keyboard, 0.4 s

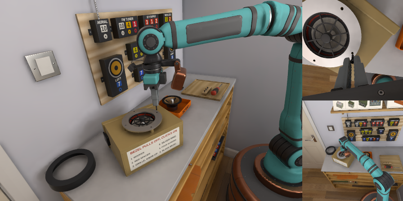R -11 288 545, 0 100 0, 22 0 98, 7. Camera 1301, -5 46 89, 99 10 0

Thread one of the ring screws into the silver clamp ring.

> f9 x7
